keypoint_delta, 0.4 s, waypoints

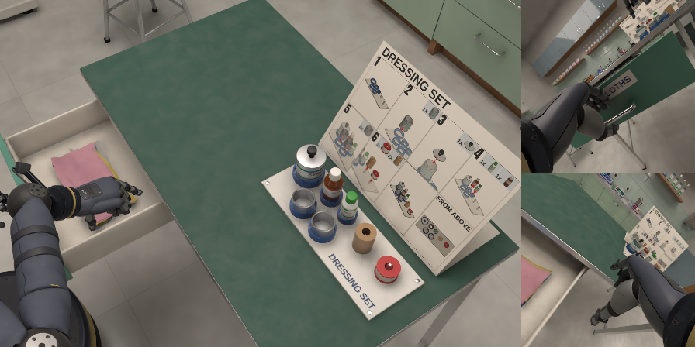R -310 992 613, 14 98 11, 77 -18 61, 72, tips 15 -12 123, 15 106 124, 7 43 74, -10 41 66, -21 39 60. L -629 1161 692, 52 78 35, -66 63 -42, 36, tips 15 -21 124, 21 -72 125, 4 -72 125, -12 -73 122, -27 -75 109. Base. Camera 1895, 0 82 58, 100 0 0

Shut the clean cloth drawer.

R500500500503499503496501497t500500500i500499500m500500500r500500500l501500499 L517526510503498501497504498t500499500i500500500m500500500r500500500l500500500 B500500500
